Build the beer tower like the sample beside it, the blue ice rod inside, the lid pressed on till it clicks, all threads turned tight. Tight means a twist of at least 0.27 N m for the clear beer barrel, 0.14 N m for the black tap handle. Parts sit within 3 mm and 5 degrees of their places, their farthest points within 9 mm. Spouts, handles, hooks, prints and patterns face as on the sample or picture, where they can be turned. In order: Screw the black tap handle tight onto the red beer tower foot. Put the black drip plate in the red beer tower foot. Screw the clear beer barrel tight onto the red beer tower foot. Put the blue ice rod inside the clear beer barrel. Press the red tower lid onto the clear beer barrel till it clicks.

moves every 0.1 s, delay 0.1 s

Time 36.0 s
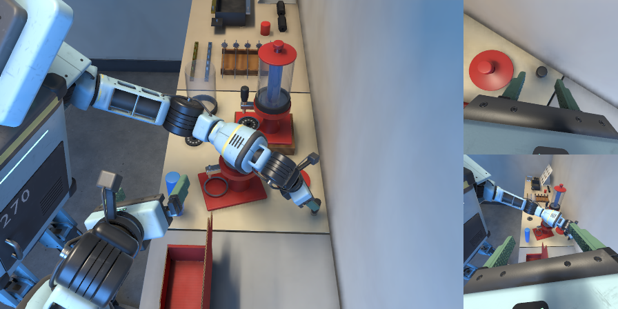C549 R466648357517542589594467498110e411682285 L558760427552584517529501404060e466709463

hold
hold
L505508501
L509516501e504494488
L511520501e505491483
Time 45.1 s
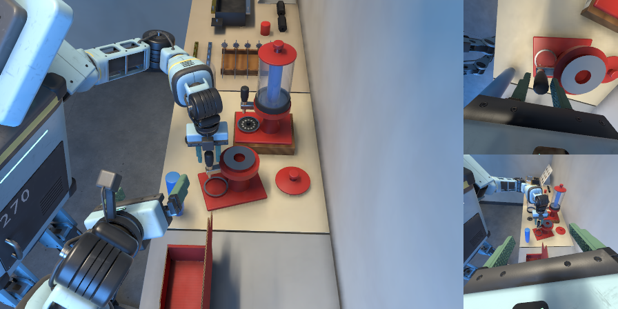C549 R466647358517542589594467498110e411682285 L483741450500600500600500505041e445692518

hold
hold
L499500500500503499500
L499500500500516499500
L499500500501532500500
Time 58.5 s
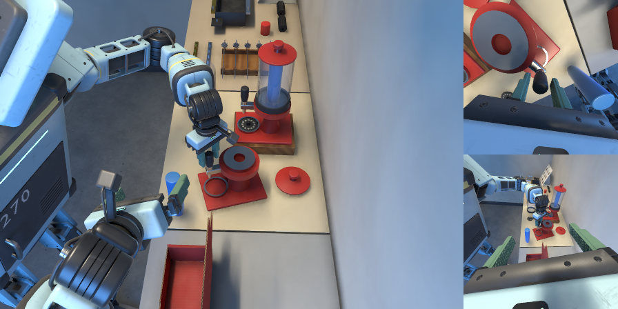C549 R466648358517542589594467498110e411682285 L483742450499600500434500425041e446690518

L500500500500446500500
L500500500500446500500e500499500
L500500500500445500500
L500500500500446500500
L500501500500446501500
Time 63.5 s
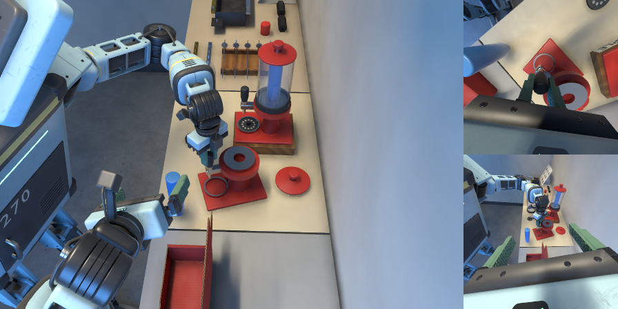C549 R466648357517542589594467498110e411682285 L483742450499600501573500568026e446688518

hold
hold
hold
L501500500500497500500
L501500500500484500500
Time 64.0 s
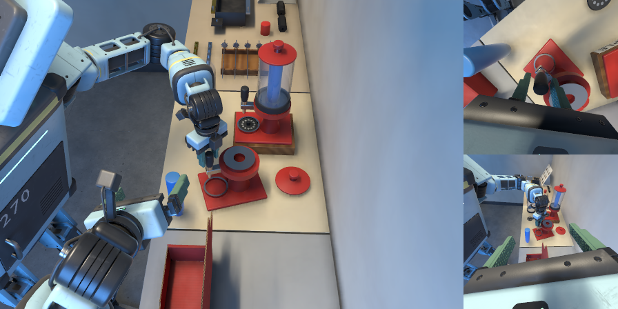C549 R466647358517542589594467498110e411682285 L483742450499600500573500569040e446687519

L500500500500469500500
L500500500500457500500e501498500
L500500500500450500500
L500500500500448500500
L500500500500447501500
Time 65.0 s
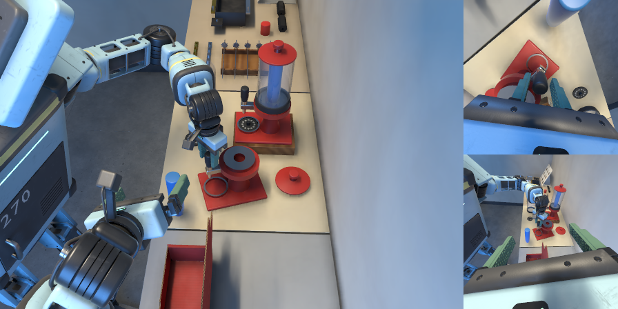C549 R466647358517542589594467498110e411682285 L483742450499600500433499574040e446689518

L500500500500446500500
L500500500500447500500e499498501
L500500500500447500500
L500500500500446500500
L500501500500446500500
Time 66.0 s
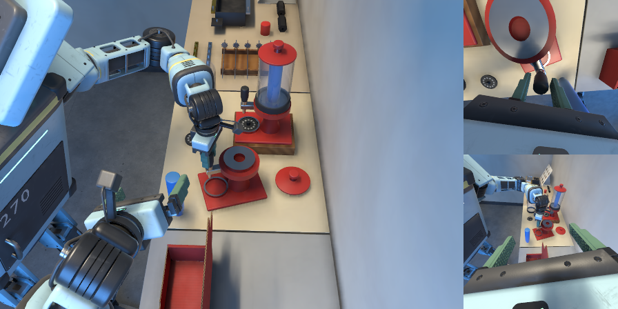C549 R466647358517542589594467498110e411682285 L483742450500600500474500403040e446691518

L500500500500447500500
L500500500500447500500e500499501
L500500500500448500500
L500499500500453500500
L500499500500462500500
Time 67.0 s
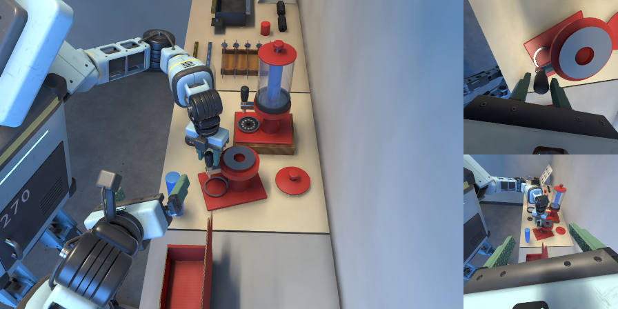C549 R466647358517542589594467498110e411682285 L483742450500600500590500455040e445692518

hold
hold
L499500500500503500500
L499501500500516500500
L499501500500531500500
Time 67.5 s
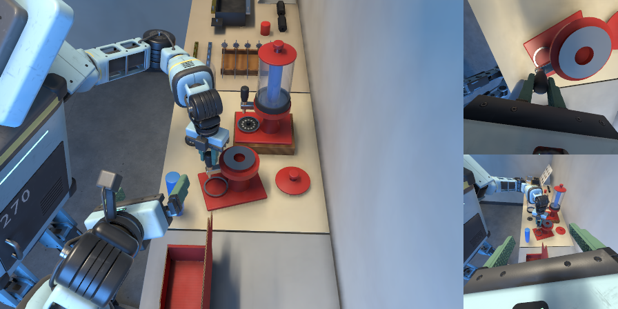C549 R466648358517542589594467498110e411682285 L483742450500600500589500454026e445692518

L500501500500542500500
L500501500500550500500
L500502500500553500500
L500502500500552500500
L500502500500552499500
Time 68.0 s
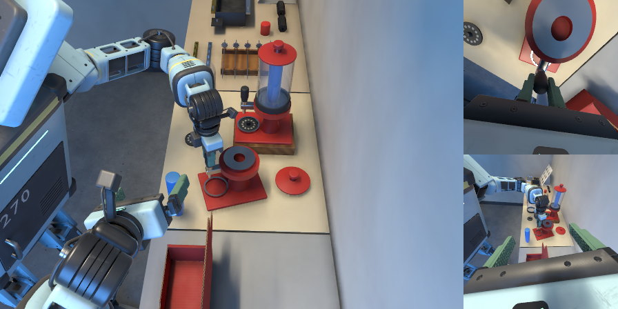C549 R466647358517542589594467498110e411682285 L483742450499600500529500404026e446692518

L500503500500553499500e500495501
L500503500500553499500
L500503500500553499500
L500504500500553499500
L500504500500552500500
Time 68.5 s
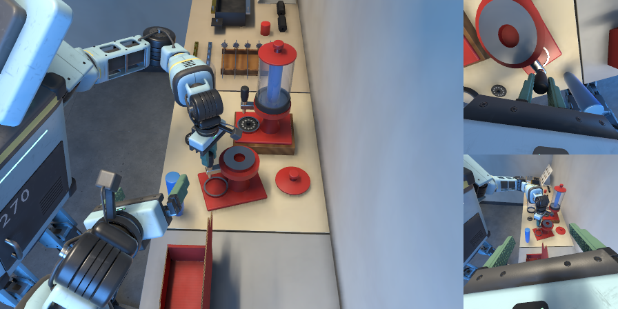C549 R466648358517542589594467498110e411682285 L483742450499600500435500424026e446690518

L500504500500546500500
L499504500500539500500
L499504500500524500500
hold
hold
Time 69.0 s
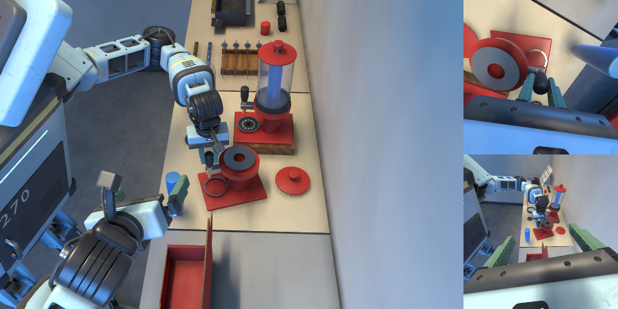C549 R466648358517542589594467498110e411682285 L483742450500600500401500487026e446690518

L499503500500501500514
hold
L500502500500501500500
hold
L500500500500498500500
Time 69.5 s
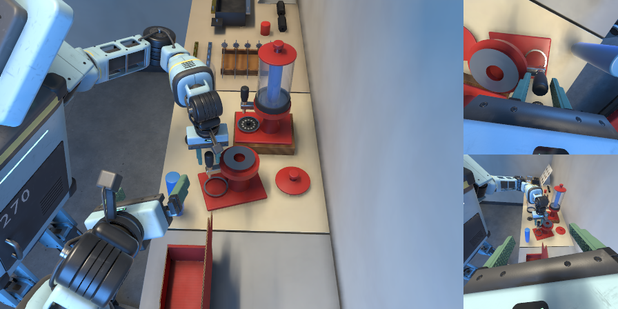C549 R466647358517542589594467498110e411682285 L483743450499600500401500489040e446690518

L500500500500487500500
L500500500500474500500
L500500500500464500500
L500500500500459500500
L500500500500461500500e500498501
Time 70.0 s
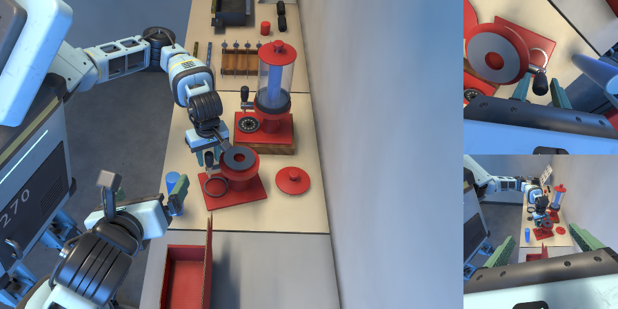C549 R466647358517542589594467498110e411682285 L483743450499600500407500463040e446690518

L500499500500468500500
L501490500500481500500
L500482500
L500476500
L501473499499500500505
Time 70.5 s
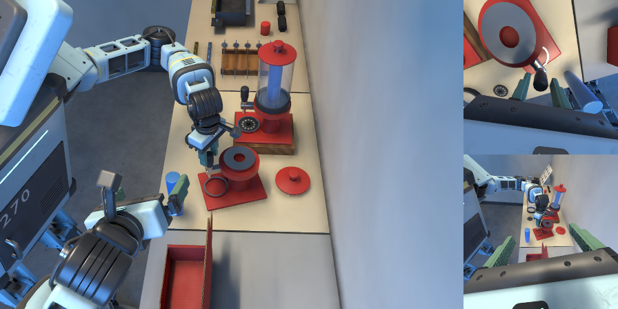C549 R466647358517542589594467498110e411682285 L483739450500600500441500419040e446689518

L504474496498499496500
L508477492496497491500
L513484486494495488500
L518490481493494486500
L520494478492494485500
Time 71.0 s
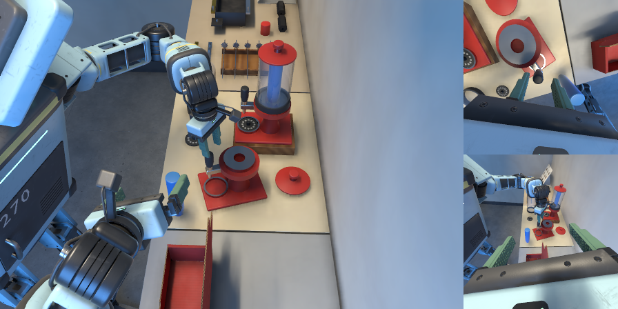C549 R466647358517542589594467498110e411682285 L486726447512599495445502417045e447686518

L520495478492494485500
L520494478491494485500
L519494479491494486500
L516496482493495489500
L512498487495497493500
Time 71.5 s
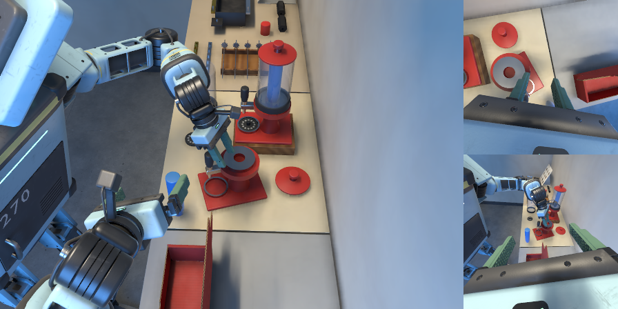C549 R466648358517542589594467498110e411682285 L496723436537591483455502411045e449689515

L507499493498499496500
hold
hold
hold
B500500503
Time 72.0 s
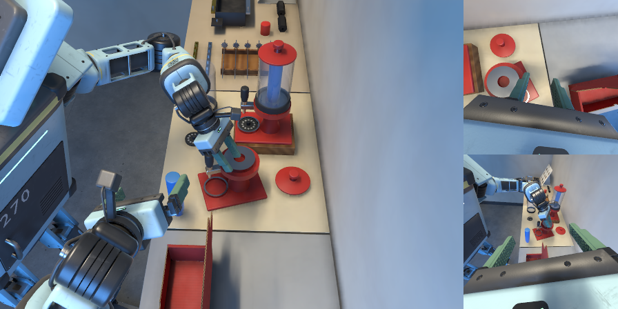C549 R466647358517542589594467498110e411682285 L501722431546586480458501409045e450691514

B501501512
B502503525
B503505539
B503507550
B504508559
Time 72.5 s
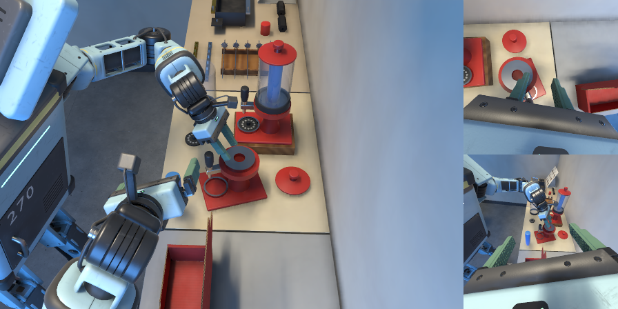C549 R471647368508542591594467507110e420682290 L499722444548586484467501406045e443691520

B504508566
B505509572
B505509573
B505509573
B504509570
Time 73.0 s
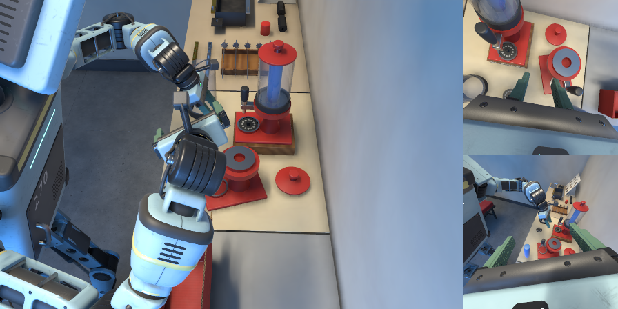C549 R479648402484542589589467531110e450682312 L486723483551586497493501400045e413691541

B504508565
B504507558
L500500499 B503506548
B502505537
B502503523
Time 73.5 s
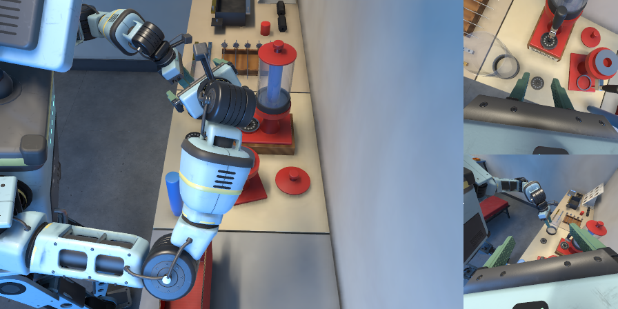C549 R479648431465542584580467550110e472682338 L468723511550586508515501401045e382691552

B501501510
hold
hold
hold
hold
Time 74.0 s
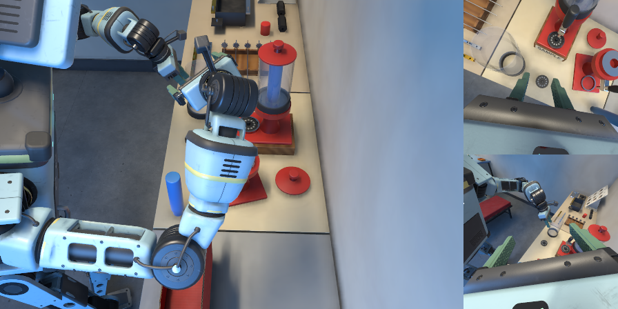C549 R479647434462542583578467553110e475682343 L465722514550586510518501402045e376691553

hold
hold
hold
L499506497500502499500
L497513494500505498500
L495526492499508496500
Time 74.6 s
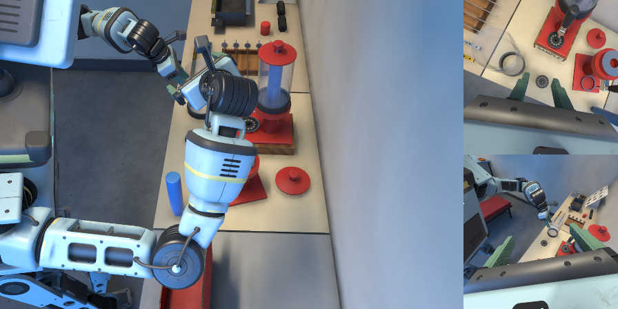C549 R479647434462542583578467553110e475682343 L465723514550586509517501401045e376691553

L494537491499511493500
L492544492499513491500
L491546494499514491500
L488547495500513491500
L487545497500512490500
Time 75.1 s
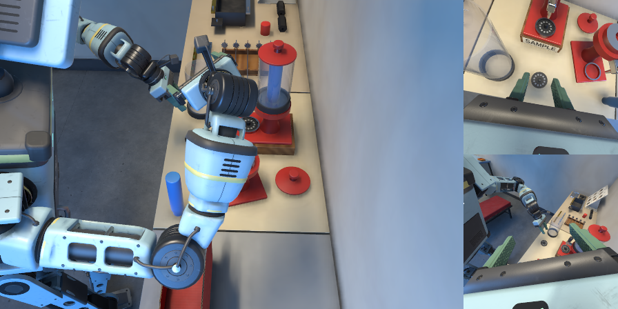C549 R479648434462542583578467553110e475682343 L462741510560580498498498400045e363694554

L488540498500511491500
L492533498501508493500
L499522498501504496500
L505513498
L505506499
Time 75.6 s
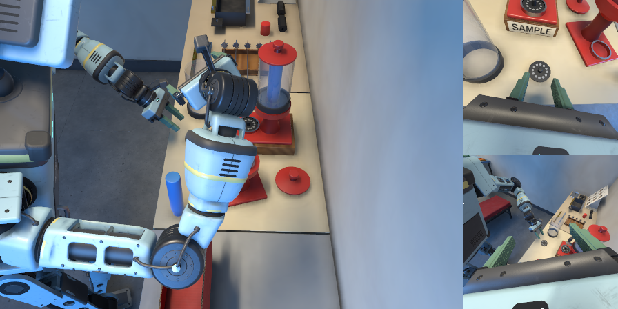C549 R479647434462542583578467553110e475682343 L457764508570570485479501402045e356697553

L502502500
hold
hold
L505505499e507502500
L511511498499500500500e511508497
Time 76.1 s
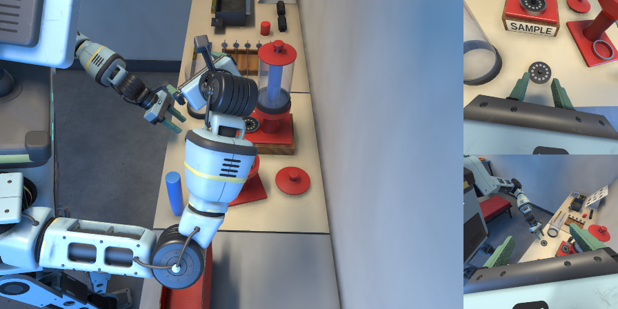C549 R479647434462542583578467553110e475682343 L458766508570570485479501402045e357699552

L515514497e512514495
L515514497e512516494
L513515497
L512511498
L510510498
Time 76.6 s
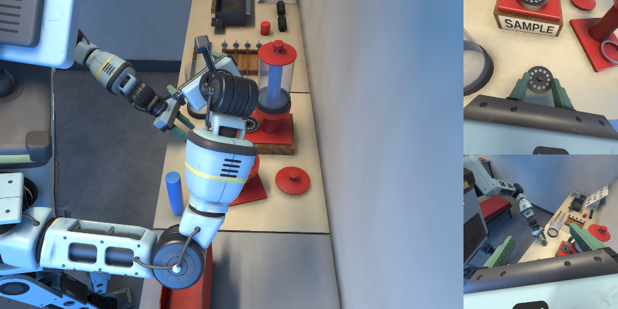C549 R479648434462542583578467553110e475682343 L466773506570569485479500402045e363706550

L508508498
L505504499
hold
hold
L500500501500500500460
L500500501500500500460
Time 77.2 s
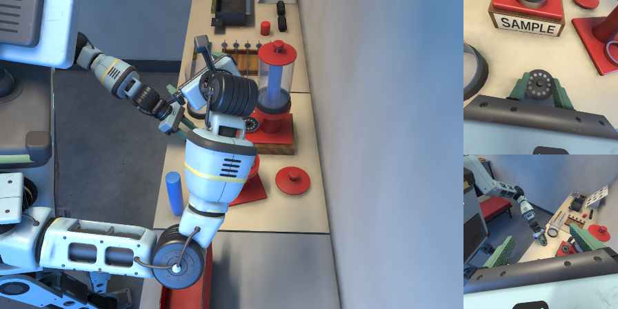C549 R479647434462542583578467553110e475682343 L469776505570569485479500402045e366710548

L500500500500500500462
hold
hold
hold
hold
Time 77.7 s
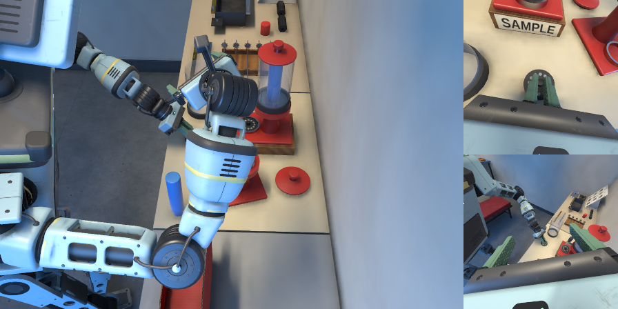C549 R479647434462542583578467553110e475682343 L469776506570569485479500402012e366709548

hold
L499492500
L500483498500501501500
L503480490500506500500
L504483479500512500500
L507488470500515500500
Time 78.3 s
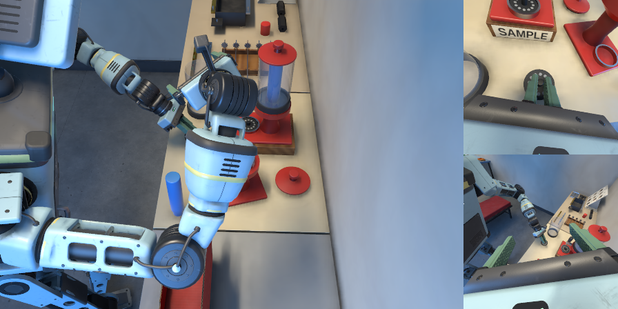C549 R479647434462542583578467553110e475682343 L469770504569570482475500403013e367707549

L509492464500517500500
L510495462500517500500
L509496462500517500500e528498495
L508496460499518500500
L508495460499518500500
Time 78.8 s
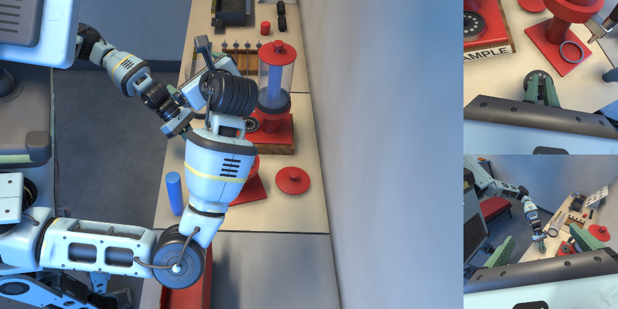C549 R479647434462542583578467553110e475682343 L474765482559570459443500418012e379706548

L508496461500517500500
L508496463500516500500
L507498470500512500500
L507501479500507500500
L506502488
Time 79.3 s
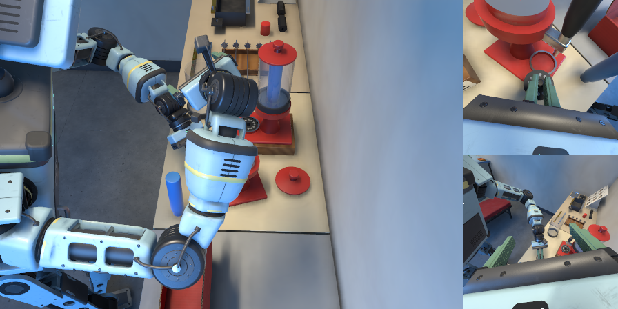C549 R479648434462542583578467553110e475682343 L478764463545570444422500437012e394706542

L504502494
L502502497
hold
L501500500
hold
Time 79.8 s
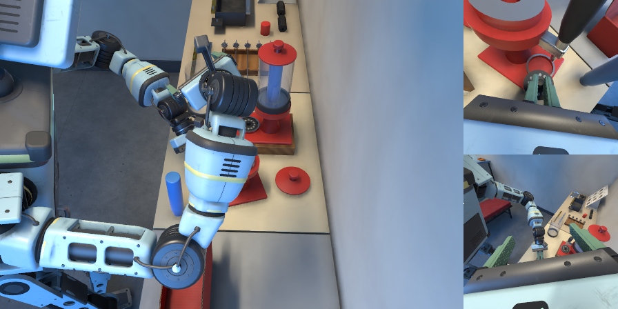C549 R479647434462542583578467553110e475682343 L479765460544570444422500438012e397708540

hold
hold
L506503493
L512506485
L516507480e519506484
L517507480501500499500
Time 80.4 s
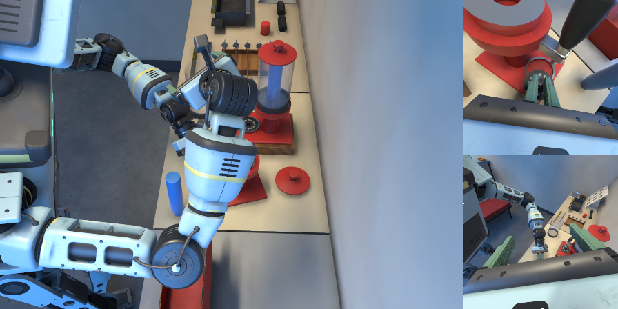C549 R478647434462542583578467553110e475682343 L481766458544570444422500438012e400710537

L513509484
L507511490
L504510495
L502509498
hold
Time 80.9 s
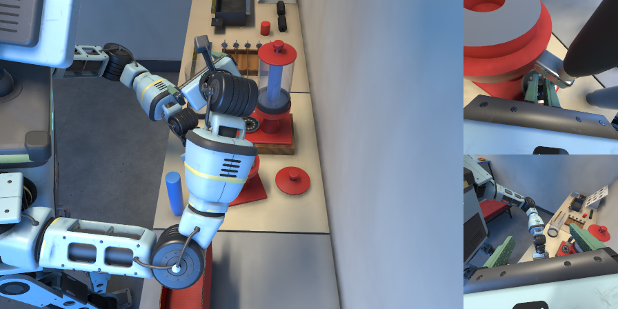C549 R479648434462542583578467553110e475682343 L488771449545570444422501438012e406713530

L500502500
hold
hold
R499497496498502501460 L499502500500500500518
R497494491495505502460 L499501501
R492498488492509503460 L496495504
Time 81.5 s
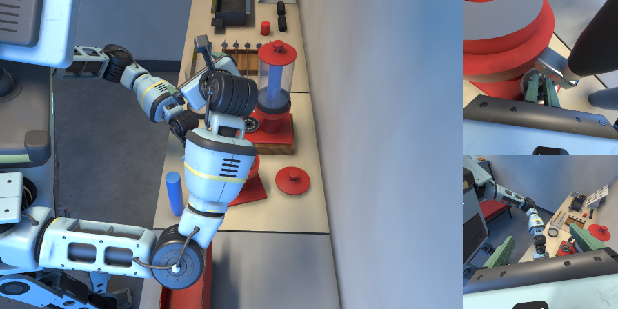C549 R478647434463543583579468552110e475682343 L488772449545569444422500438014e406714529

R489504488489512504500 L493486509
R487508488489513505500 L490482512
R487509488489514504500 L489481514500500500530
R488509487490514504470 L490479517500500501500
R488508486491515504500 L490477520501499503500
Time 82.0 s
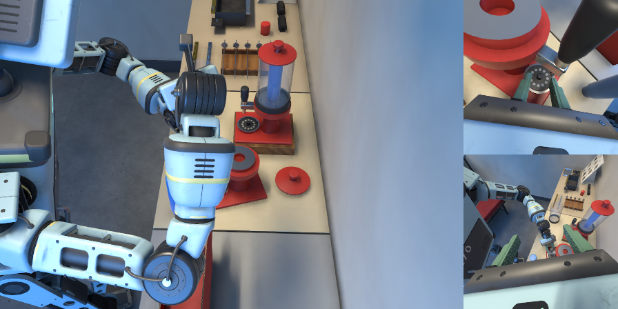C549 R473649427478556580591483537080e474676333 L484766454545569444422501438044e402710535

R489507485492516504500 L492474528502496507500
R489506485492516504500 L494471535504494511500e494472517
R489506485493516504500 L495471540505492513500e496470515
R489506484494516503500 L496472542505491514500
R489505484495517503500 L496473544506490514500
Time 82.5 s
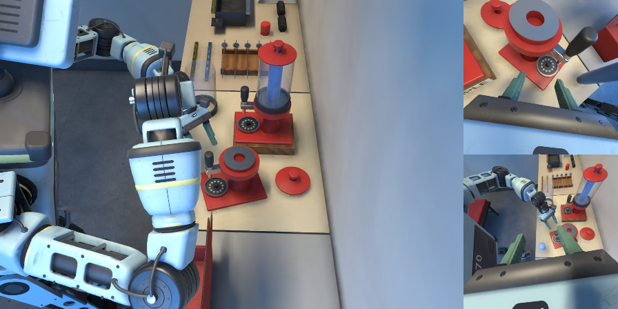C549 R467653420494566575599494513065e471671323 L480752469540577450427495432060e397697544

R489505484495517503500 L496474545506490514500
R489505484496517503500 L496476546506490514500
R489505485497516502500 L496477548507490513500
R490505487498513501500 L496478548508490512500
R492504490499508501500 L496479548508489512500
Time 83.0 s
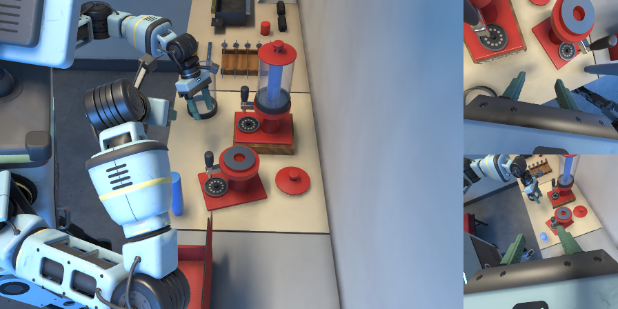C549 R460656410516572567597499478065e467664315 L478737497524592469446486417060e395686549

R495503494499504501500 L495480549508488511500
L495482550509489511500e501482501
R500500500500500500500 L494484552509489510500
L495486551509489510500
L494491550509489509500
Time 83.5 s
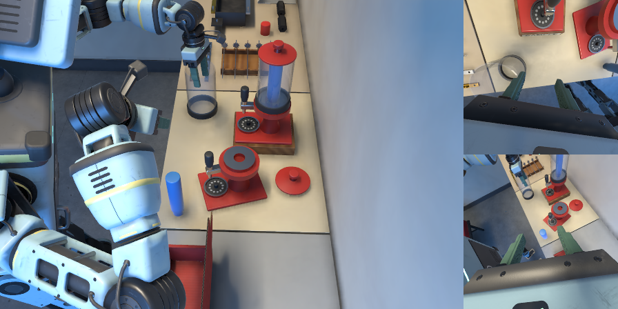C549 R457657408521573565595499470065e466663313 L475726525509599488468491406060e395677549

L495495545509491507500
L496502533506494505500
L498508519
L499510509
L500508503501500500500
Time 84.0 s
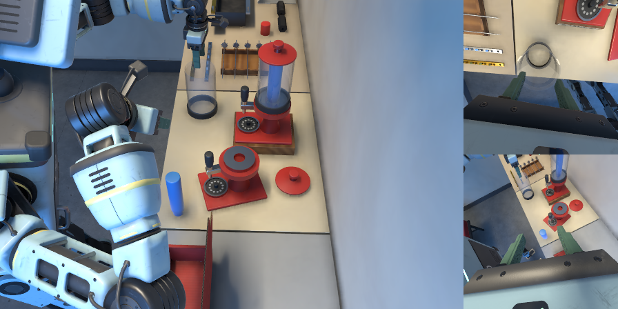C549 R458657408521573565595500470065e466663313 L473725545499600500481499402060e396675549

L500505500
hold
hold
hold
L500507500
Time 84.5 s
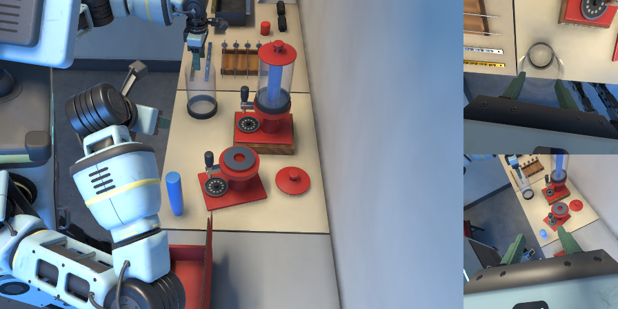C549 R458657408521573565595499470065e466663313 L473727546499600501481500402060e396675549

L500514500500499500500
L500518500
L500517500
L500516500
L500512500500500499523
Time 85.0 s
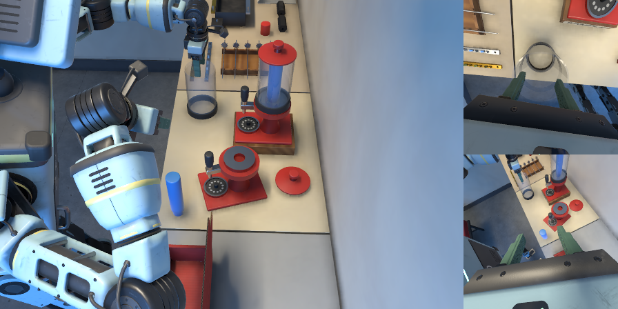C549 R458657408521573565595500470065e466663313 L473735546498600500482500402060e396678549

L500507500
hold
hold
hold
hold
L500490499500500500506
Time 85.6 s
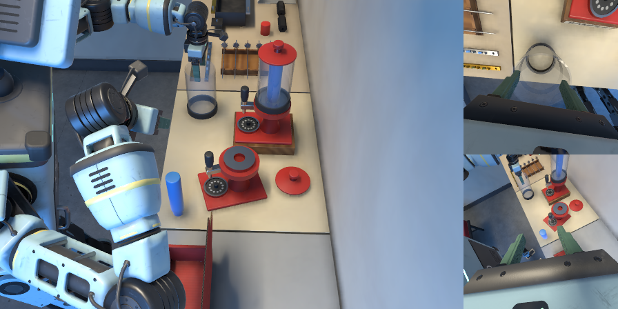C549 R458657408521573565595499470065e466663313 L473737546499600500482500402080e396679549

L501481497
L505473488500498500500
L508471476500496500500
L511469466500492500500
L513470461500488500500e518486491
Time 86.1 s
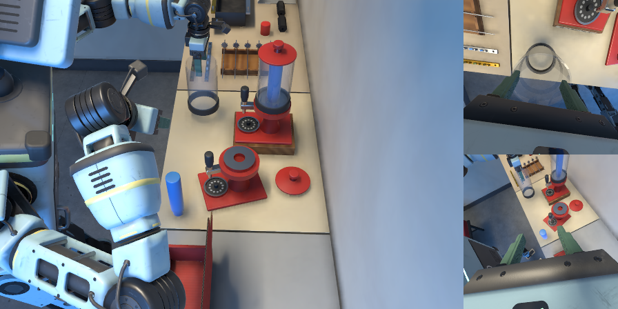C549 R457657408521573565595499470065e466663313 L475725539499600501487500401081e398676548

L515471457500486500500
L515473457500486500500
L515475456500485500500
L515476456500485500500
L516478454500484500500
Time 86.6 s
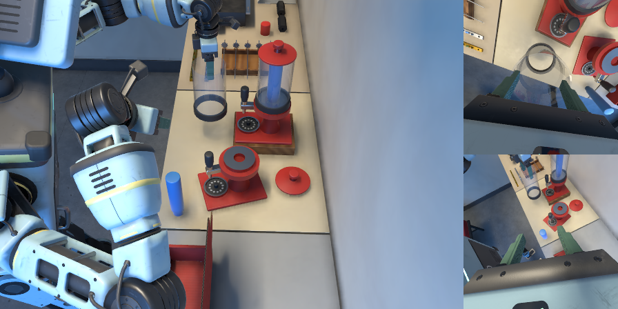C549 R458657408521573565595500470065e466663313 L483711515499600501515501401081e410670541

L517479454500484500500
L517481454499484500500
L517481453500484499500
L518484454500483499500
L518486453500483500500e523482465
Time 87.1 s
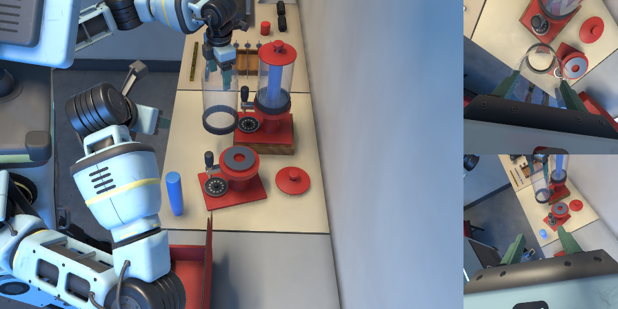C549 R458657408521573565595499470065e466663313 L492700489499600501544501410081e425664526

L518488452500483500500e522478461
L519489452500483500500e520484458
L519492454500484500500
L517498458500486500500
L513503469500491499500
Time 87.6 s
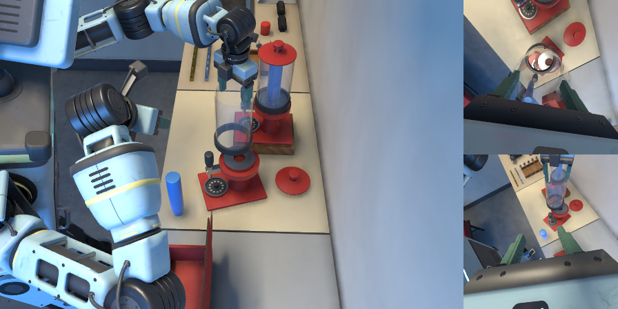C549 R458657408521573565595500470065e466663313 L502695463498600501570502429081e437656504

L508507481500496499500
L504508492500498500500
L501507498
L500504500
hold
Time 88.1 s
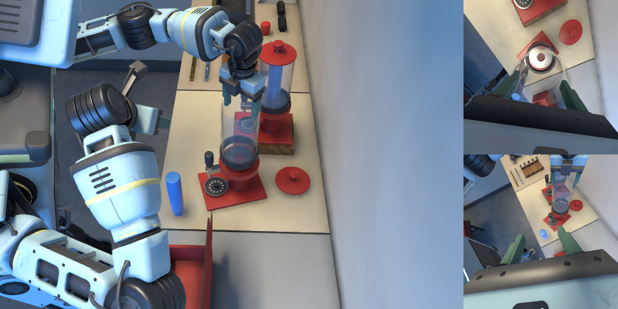C549 R458657408521573565595499470065e466663313 L505698456499600501575502434081e440657494

hold
L500504500
L500509500
L500510500
L500507500
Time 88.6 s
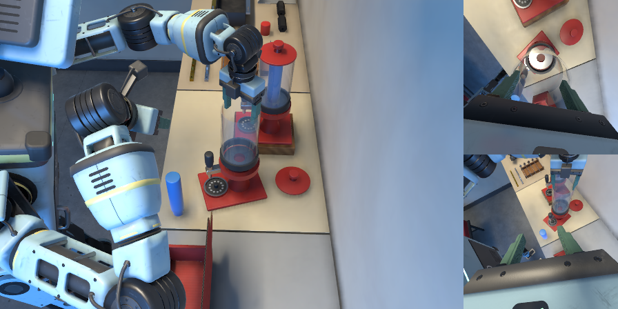C549 R458657408521573565595500470065e466663313 L505701456499600501575502434081e440658495

L500505500
L499504500
L499502500
hold
hold
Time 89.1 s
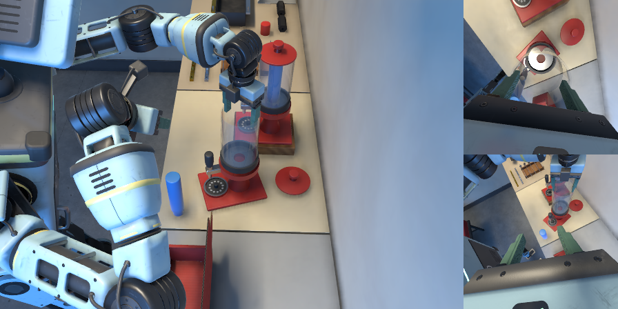C549 R458657408521573565595500470065e466663313 L505704456499600501575502434081e440660495

L500500501
L500501501500503500500
L500501501500516500500
L500501501500532500500
L500501501500544500500
L500501501500550500500
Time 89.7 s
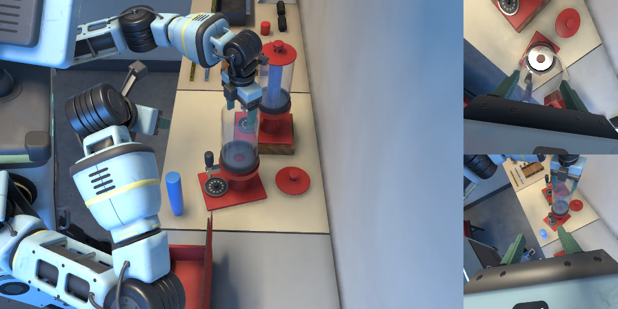C549 R457657408521573565595500470065e466663313 L505704456499600501549502413081e440660495

L500501501500553500500
L500501501500554500500
L500501501500554500500
L500501501500554500500
L500501501500554500500
